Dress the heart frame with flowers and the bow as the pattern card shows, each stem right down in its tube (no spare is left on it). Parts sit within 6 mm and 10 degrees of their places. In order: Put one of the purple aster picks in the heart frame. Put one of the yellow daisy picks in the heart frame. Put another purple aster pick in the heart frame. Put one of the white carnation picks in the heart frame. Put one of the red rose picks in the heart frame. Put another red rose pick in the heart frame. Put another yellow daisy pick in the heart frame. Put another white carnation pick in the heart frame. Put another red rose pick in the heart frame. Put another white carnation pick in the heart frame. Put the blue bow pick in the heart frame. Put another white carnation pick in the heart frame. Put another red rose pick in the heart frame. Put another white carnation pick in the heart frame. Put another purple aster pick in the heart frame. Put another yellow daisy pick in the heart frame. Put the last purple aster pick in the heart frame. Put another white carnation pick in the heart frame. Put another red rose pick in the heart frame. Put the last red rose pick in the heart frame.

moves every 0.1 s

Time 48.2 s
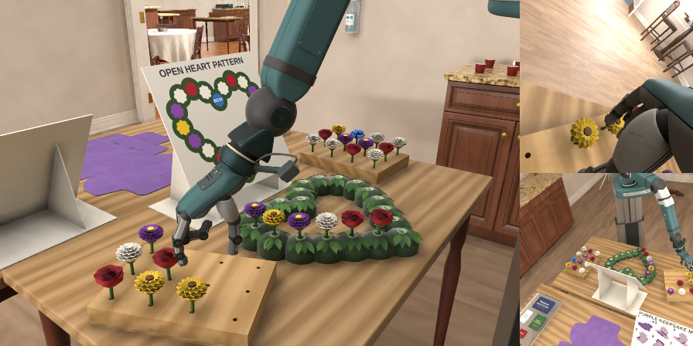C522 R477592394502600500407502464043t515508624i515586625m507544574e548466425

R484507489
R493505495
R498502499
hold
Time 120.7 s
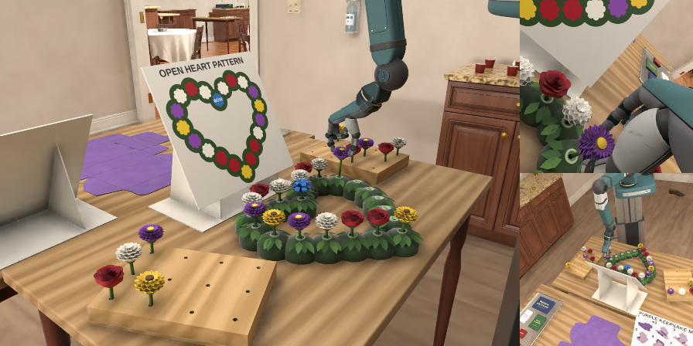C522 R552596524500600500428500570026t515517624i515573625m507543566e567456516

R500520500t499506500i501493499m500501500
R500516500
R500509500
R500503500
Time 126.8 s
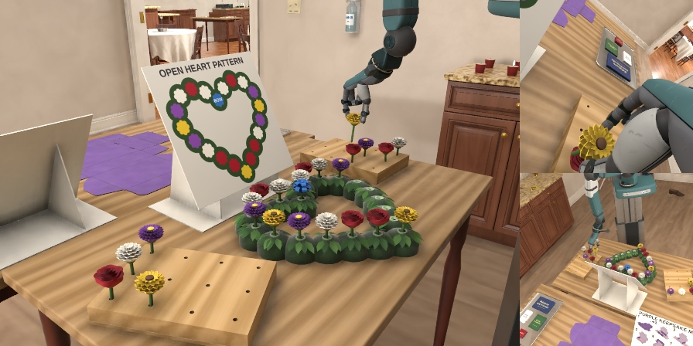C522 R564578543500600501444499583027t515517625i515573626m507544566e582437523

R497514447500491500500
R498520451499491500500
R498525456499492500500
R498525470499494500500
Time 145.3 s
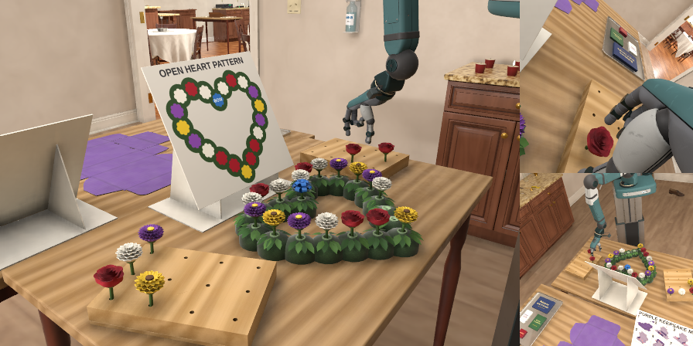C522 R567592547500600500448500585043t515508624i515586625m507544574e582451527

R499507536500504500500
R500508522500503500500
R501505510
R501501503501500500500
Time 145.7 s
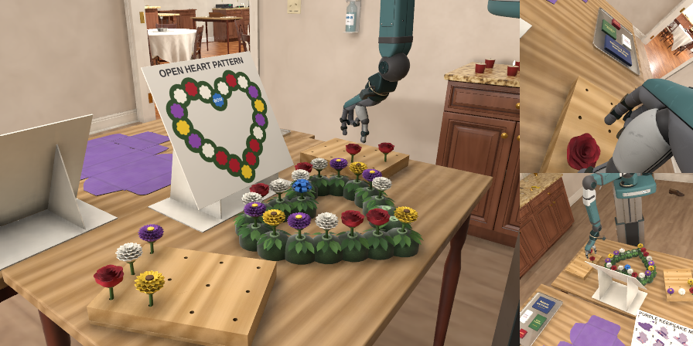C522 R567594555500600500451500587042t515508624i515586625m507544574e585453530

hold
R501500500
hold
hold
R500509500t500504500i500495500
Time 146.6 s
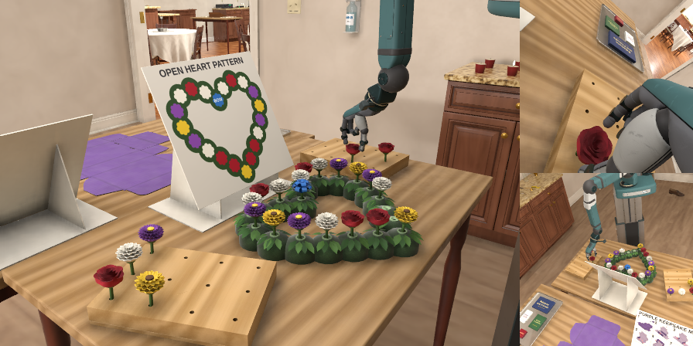C522 R567602556500600500450500587035t515512624i515580625m507544574e585461530

R501505499t500503500i500495500
R500502500t500504500i500495500
Rt500504500i500495500
Rt500504500i500495500
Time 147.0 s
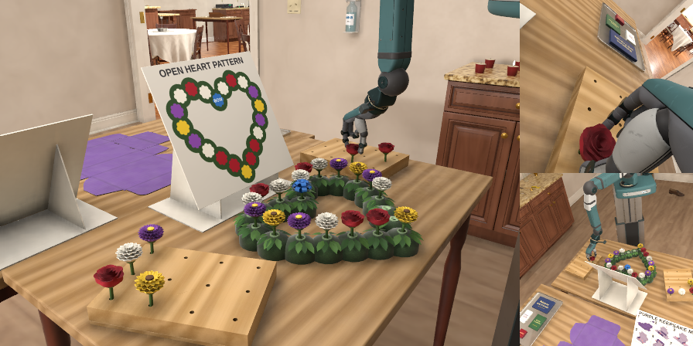C522 R567603556500600501450500587028t515516624i515574625m507544574e585463530

Rt501501500i501498500
R500498500t501505499i501495499m500500498
R500493499t501506499i501494499m500500497
R500478499t500507499i500493499m500500497
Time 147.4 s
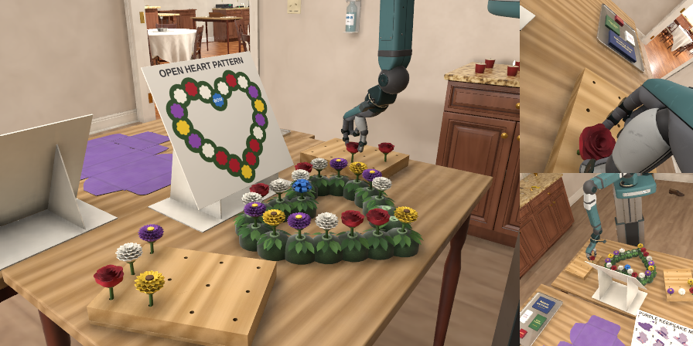C522 R567601555500600500450500587026t515517624i515573625m507544572e585461530

R500463497m500500497
R499458486499498500500m500500497
R497462473499496500500i501494499m500500497
R495469462500494500500
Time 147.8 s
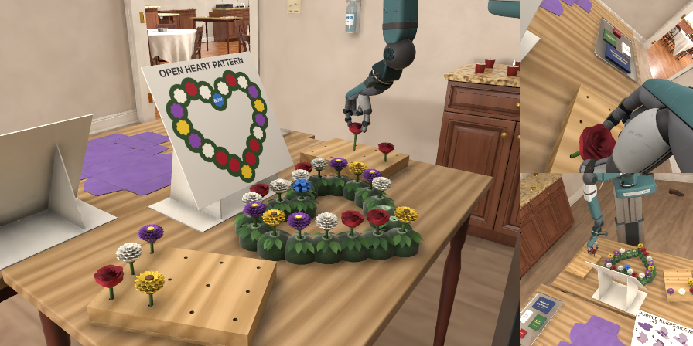C522 R566584547500600500447500585026t515517624i515573625m507544568e584445527

R495476454500492500500m500500497
R497482449500491500500
R498487446499491500500
R499491445499490500500
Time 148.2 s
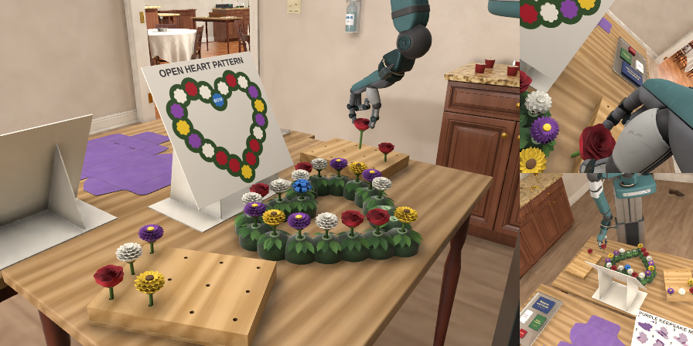C522 R566576525500600500436500577026t515517624i515573625m507544566e577437520

R500494445499489500500
R502496445500488500500
R503497445500487500500
R505498445499486500500
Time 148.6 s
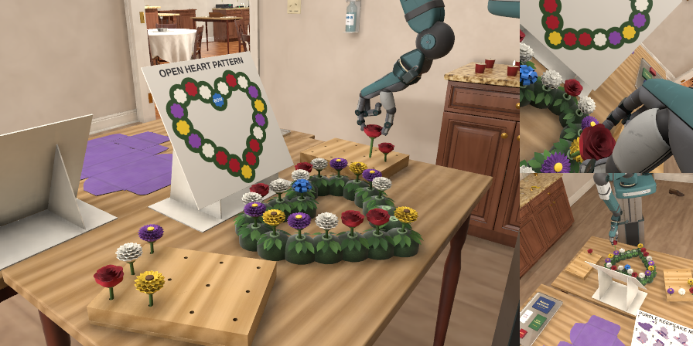C522 R567574502500600501423500564026t515517624i515573625m507544566e566440511

R507499446499486500500
R507504452499487500500
R506513459499487500500
R505528468500490501500
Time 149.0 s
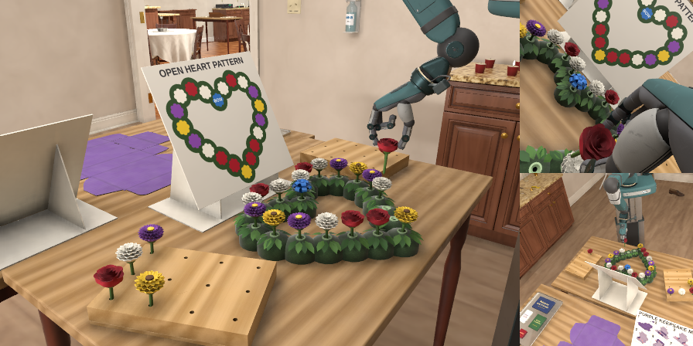C522 R571578483500600500412500548026t515517624i515573625m507544566e554450498

R504539477500493501500
R503536487499496500500
R501526494
R500512498500499500500
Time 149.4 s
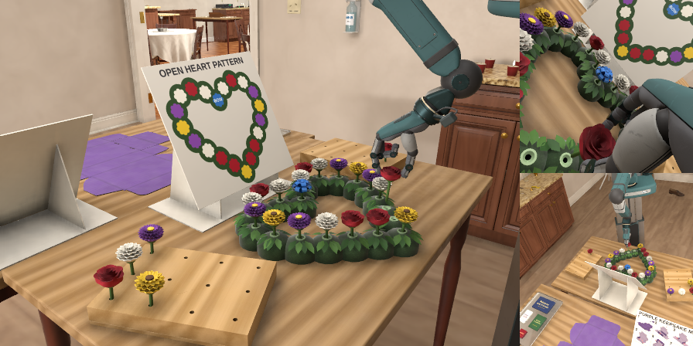C522 R572592478500600500410500543026t515517624i515573625m507544566e550468492

R500503500
hold
hold
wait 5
R501504500
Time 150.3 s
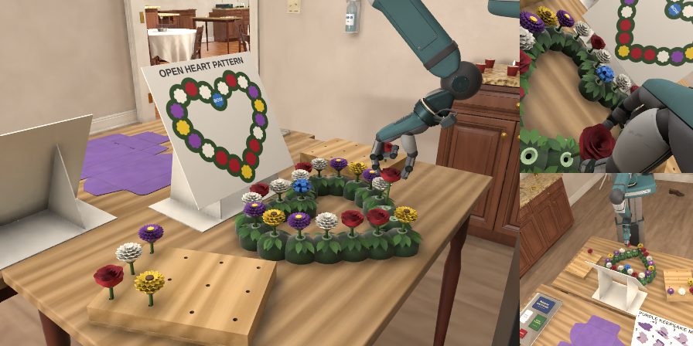C522 R572592478500600500410500543026t515517624i515573625m507544566e550469492

R502510500
R501517500
R499521500
R499520500
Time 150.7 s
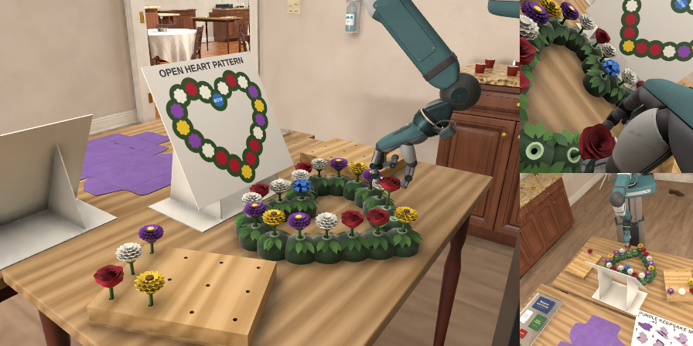C522 R572599478500600500410500543026t515517624i515573625m507544566e551476492

R500516501
R500509501
R500503500
hold
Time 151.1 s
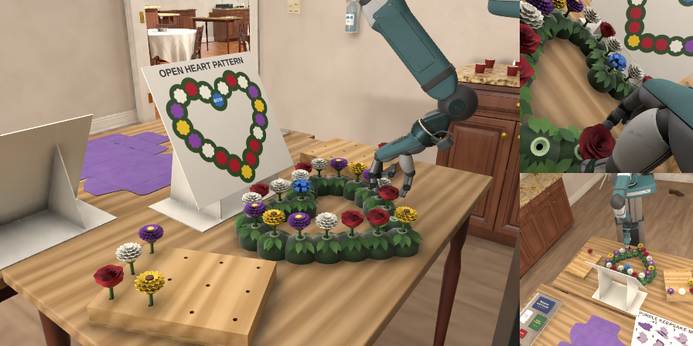C522 R572603478500600500410500543026t515517624i515573625m507544566e552479492

hold
R500500500t500504499i500495499
R500501500t500501500i500498500
R500500500t500499500i500501500
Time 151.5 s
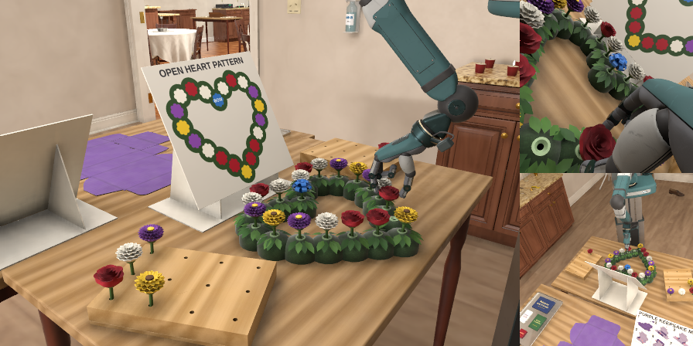C522 R572603478500600500410500543027t515516624i515573625m507544566e552480492

R500497500t500497500i500504500
R500489500t500495500i500505500
R500481502500501500500t500490500i500512500m500500504
R502478509500504500500t500494500m500500506
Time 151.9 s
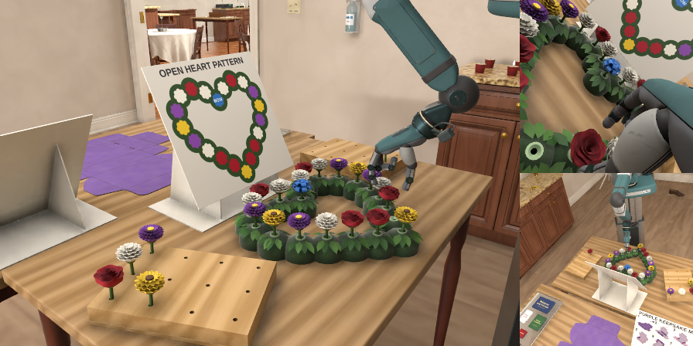C522 R572597479500600500410500544039t515509624i515582626m507544568e551475492

R505479517500508500500i500506500m500500506
R507484527500513500500m499500504
R509489535500516500500
R510493540500517500500
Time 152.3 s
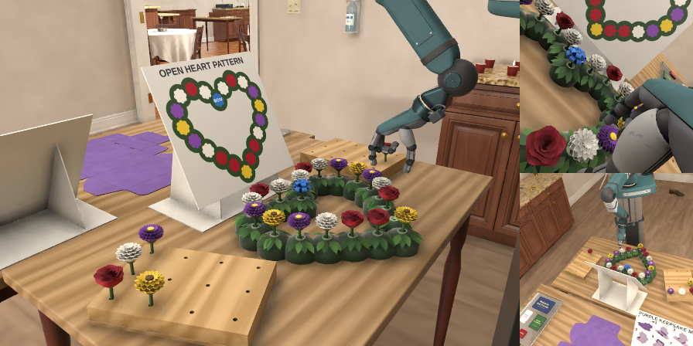C522 R575591491500600500421500561042t515508624i515586626m506544573e558467505

R510495542500517500500m500500501
R511498544500516500500
R512499548501516500500
R514500550500516499500
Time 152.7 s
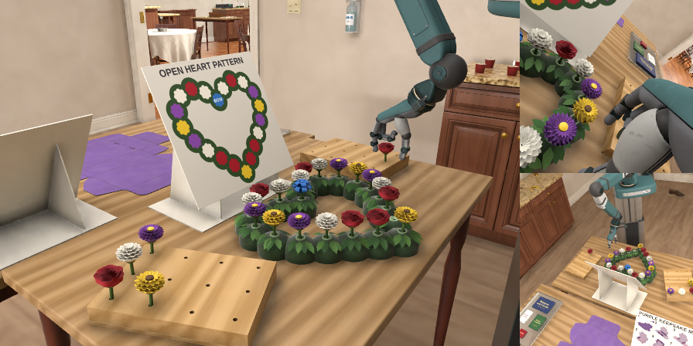C522 R579590511500600500438500579042t515508624i515586626m506543574e572460521

R514500551500515499500
R514499552501514500500
R514499552501513500500
R514500551500511500500
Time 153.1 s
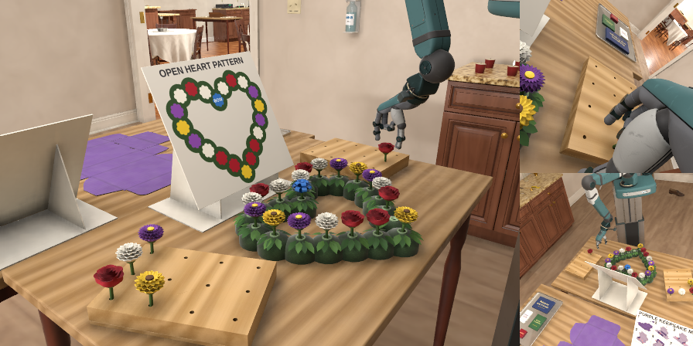C522 R585590533499600500456500590042t515508624i515586626m506543574e588454531

R514501551500510499500
R514503550500509499500
R514506547501508500500
R511507535501506500500
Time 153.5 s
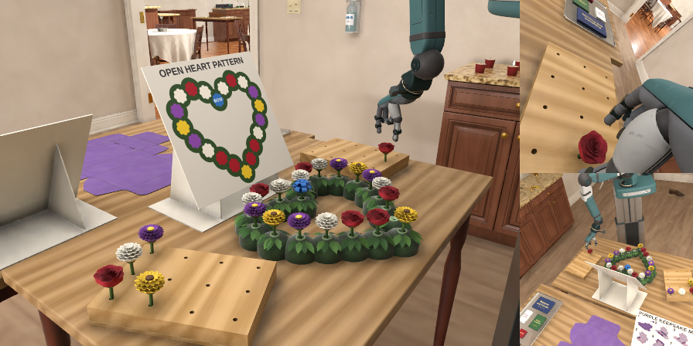C522 R590592554500600500468500595042t515508624i515586626m506544574e599452536

R507508522
R504505510500501500500
hold
hold
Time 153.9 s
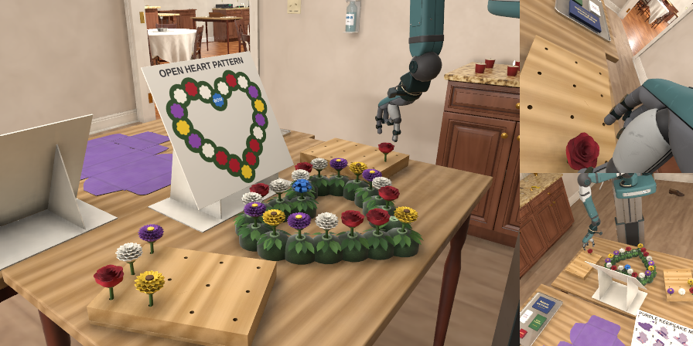C522 R591594557500600500470500595042t515508624i515586626m506544574e602453537

hold
hold
R500500500500500500500
R500505500t500505500i500496500
R500514500501500500500
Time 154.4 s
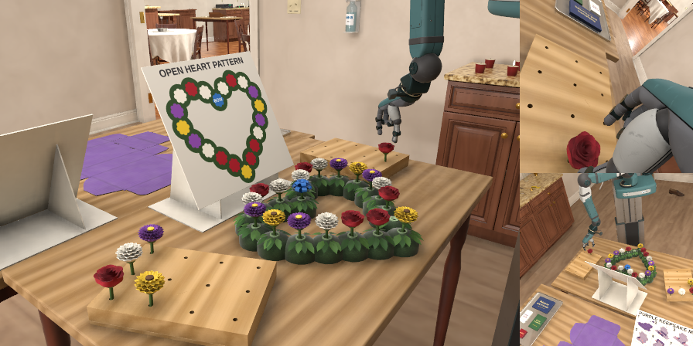C522 R591596558500600500470500595039t515510624i515584626m506544574e602454537

R500519500t500505500i500496500
R500518500t500504500i500495500
R500513500t500504500i500495500
R500508499i500495500
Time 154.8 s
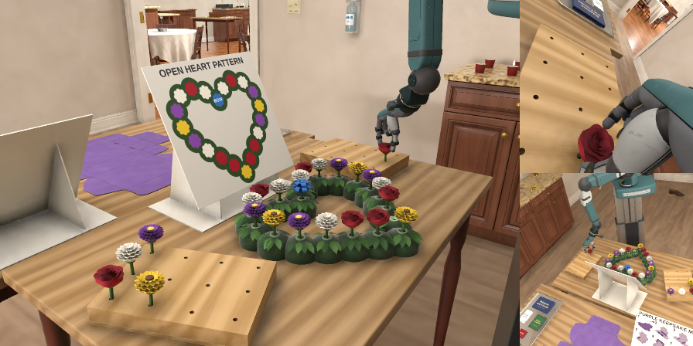C522 R591603558500600500470500595031t515515624i515578626m506543574e602462537

R500503500t500504500i500494500
Ri500494500
Rt500499500i500497500
Rt501503500i501496499m500500499
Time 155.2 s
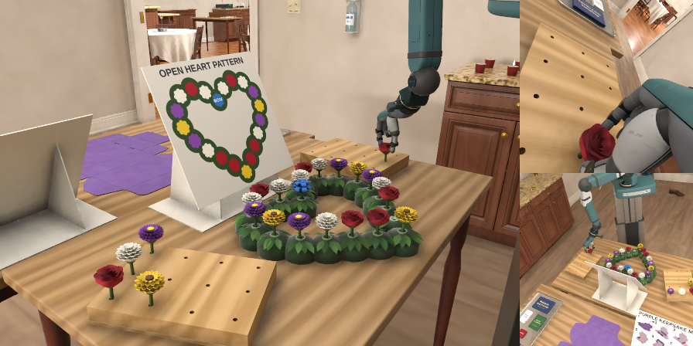C522 R591603558500600501470499595029t515515624i515574626m506543574e602463537

R500499500t501506500i501494499m500500497
R500497500t501507499
R500486499t500508499m500500497
R500469499t500507499i500494499m500500497
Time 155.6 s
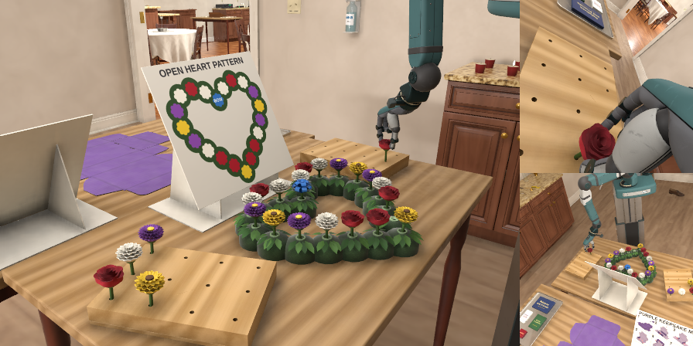C522 R591599557500600501470499595026t515518624i515574625m506544570e602460537

R496460493500498500500m500500497
R490460481500496500500m500500497
R483465470500493500500
R476473462499490500500i501494499m500501498
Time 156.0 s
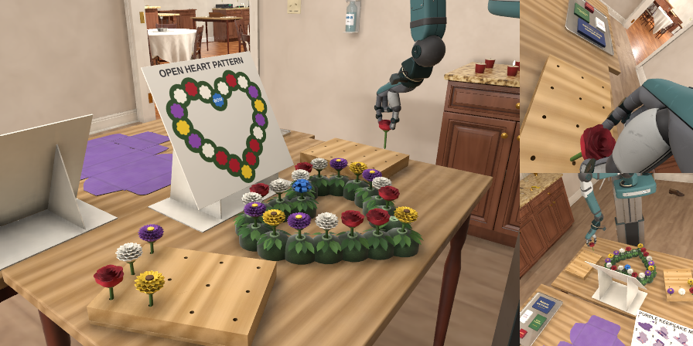C522 R586582548500600501462499593026t515518624i515573625m506544567e598444534

R471480458499488500500
R468486457500486500500
R465491457500485500500
R464494456499484500500
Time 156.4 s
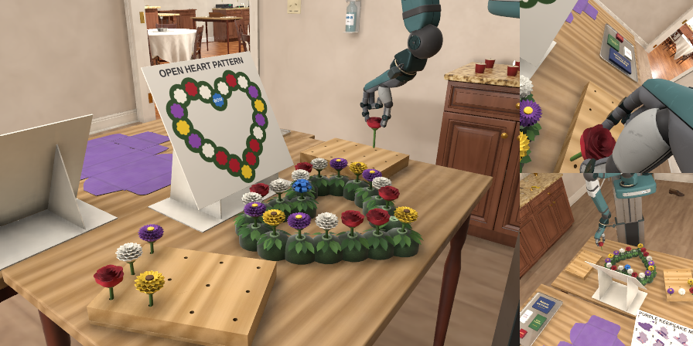C522 R573576530500600501443500582026t515518624i515573625m506545566e584438525

R465496454499483500500
R466496452500483501500
R470497451500483501500
R475497448499483500500
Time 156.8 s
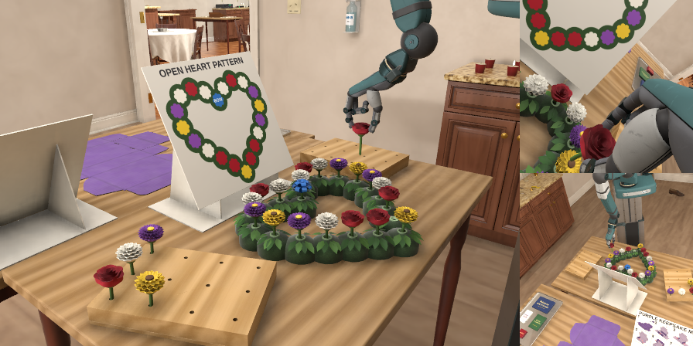C522 R560575510500600501424500565026t515518624i515573625m506545566e568437511

R483498445499483500500
R491498443500483501500
R502498443500484501500
R512498445499485500500
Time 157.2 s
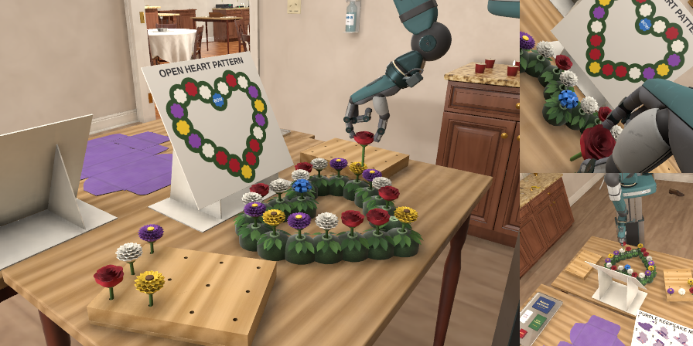C522 R559573486500600501410499544026t515518624i515573625m506545566e555440495

R519503449499486500500
R524511454500486500500
R525522462500488500500
R522535470499491500500
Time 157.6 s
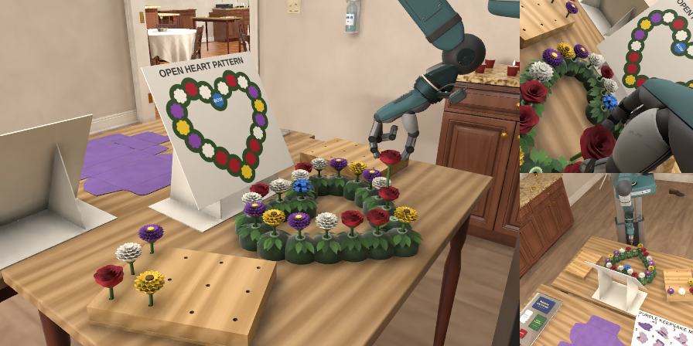C522 R569580469500600501404500526026t515518624i515573625m506545566e546455481

R516538480499494500500
R509530490
R503518496500499500500
R501508499
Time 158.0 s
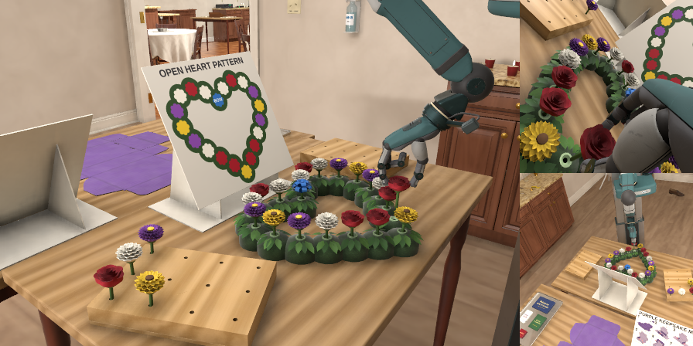C522 R573592465500600500402500522026t515518624i515573625m506545566e545472475

hold
hold
R499499500
R499502500
